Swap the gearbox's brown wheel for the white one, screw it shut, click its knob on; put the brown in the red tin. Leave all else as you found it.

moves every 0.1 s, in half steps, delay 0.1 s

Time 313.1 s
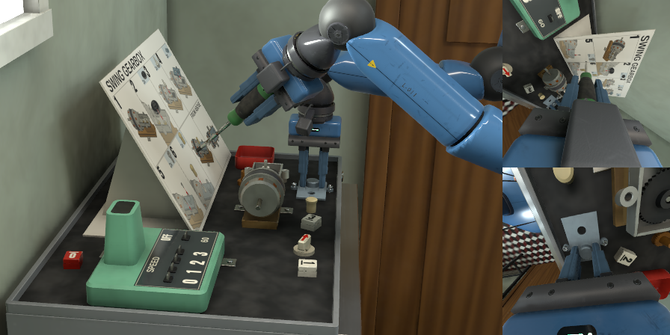C521 R536652621500600500401500512025e616596617 L503596557442567546447426541030e604599516

hold
R502500501
R502496501
R500486500
R501474498
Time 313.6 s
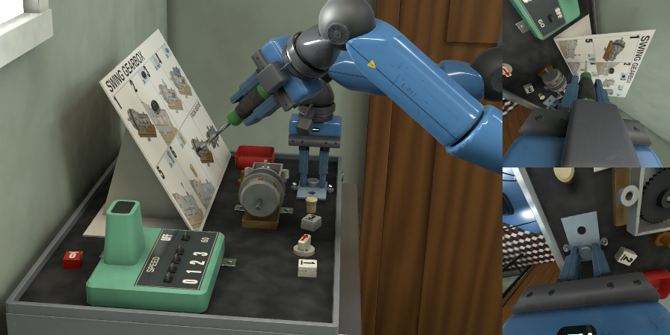C521 R537652621500600500401500512025e616596617 L503597557442567546447426541030e604599516

R505468496
R508466493
R513466488
R515466483
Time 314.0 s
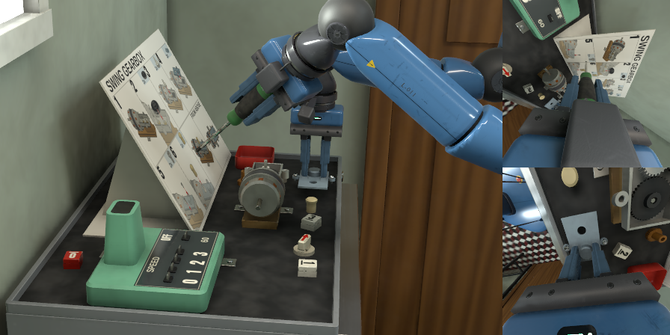C521 R537646620500600500401500512025e617596617 L503596557442567546447426541030e604599516

R512466481
R504466479
R487464478
R469464477
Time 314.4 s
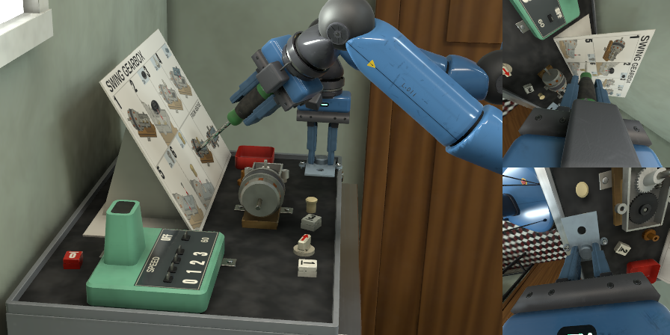C521 R539638616500600500401500512025e618596615 L503596557442567546447426541030e604599516

R448466478
R432466479500498500500
R427468481
R429472484
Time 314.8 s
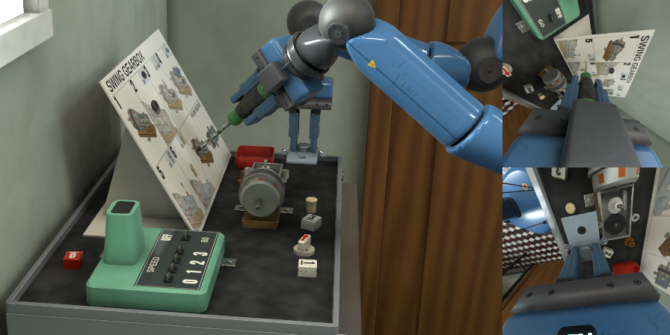C521 R531631612500600500401500512025e606589613 L503596557442567546447426541030e604599516

R444480487499500502500
R460488491
R478496495
R492502498
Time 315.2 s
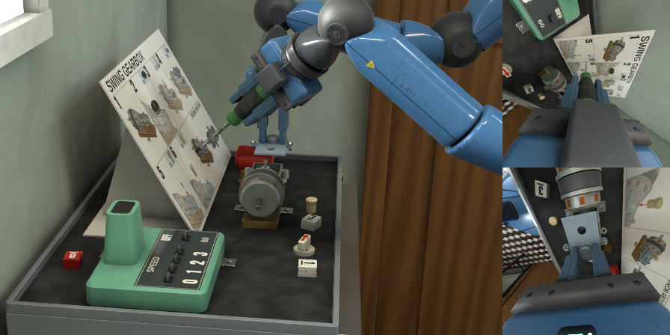C521 R516626608500600500401500511025e595578612 L503597557442567546447426541030e604599516

hold
R500502500
hold
hold
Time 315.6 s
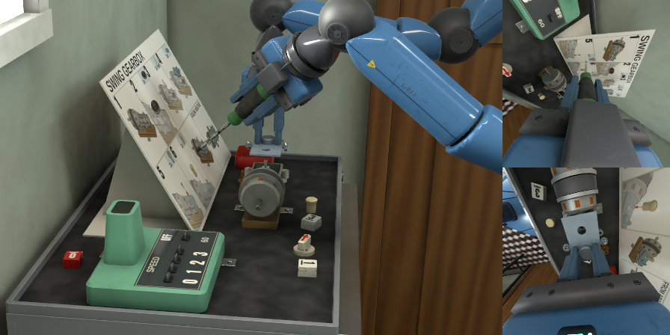C521 R515627608500600500401500511025e594577611 L503596557442567546447426541030e604599516

hold
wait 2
R502502501
R500508500
R500516500
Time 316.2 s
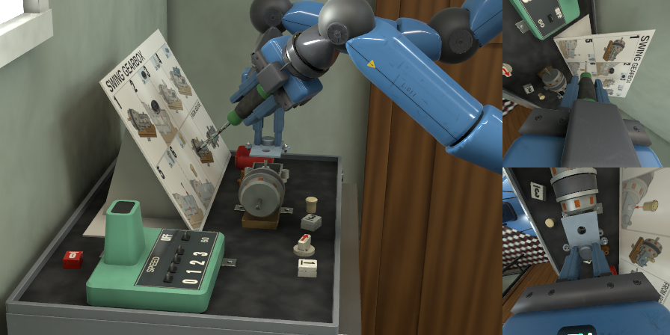C521 R514628608500600500401500511025e594577612 L503596557442567546447426541030e604599516

R500520500
R502520501
R502518501
R503514499
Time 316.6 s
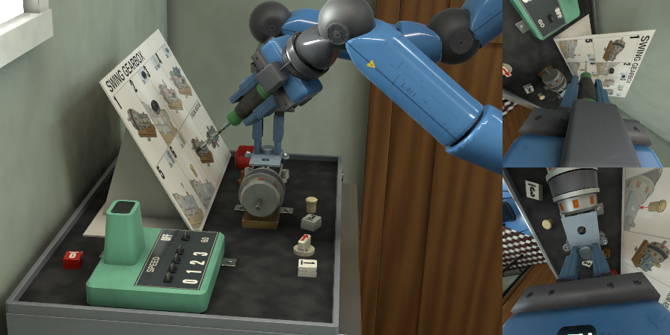C521 R514632608500600500401500511025e594578612 L503596557442567546447426541030e604599516

R501510498
R500508500
R500504500
hold
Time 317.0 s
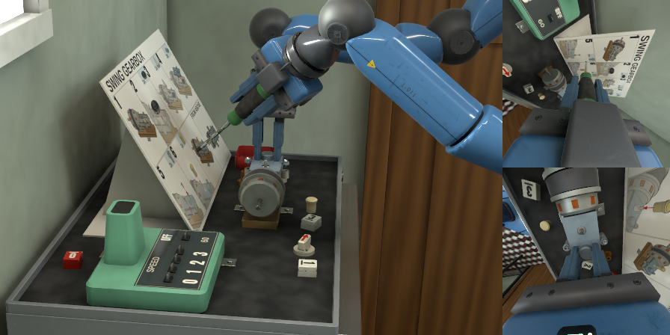C521 R514634608500600500401500511025e594578612 L503596557442567546447426541030e604599516

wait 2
R502502501
R502504501
R500506500
R500508500
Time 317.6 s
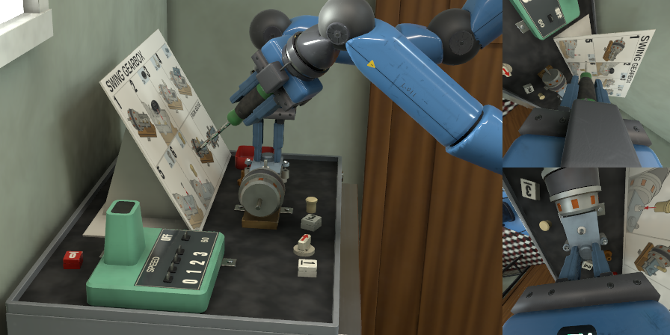C521 R515635608500600500401500511025e595578612 L503596557442567546447426541030e604599516

R500508500
R500508500
R501506498
R503504499
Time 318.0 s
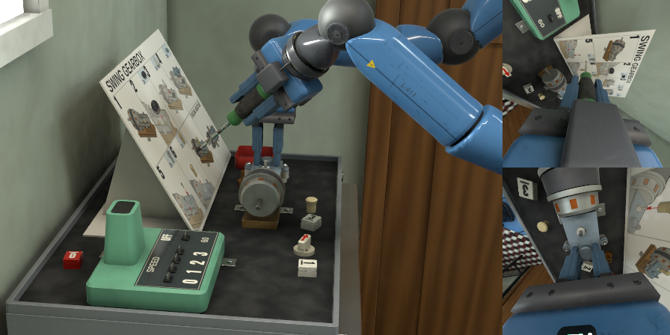C521 R514637608500600500401500511025e594578612 L503596557442567546447426541030e604599516

hold
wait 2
R500504500500500500510
R500504500500500500507
hold
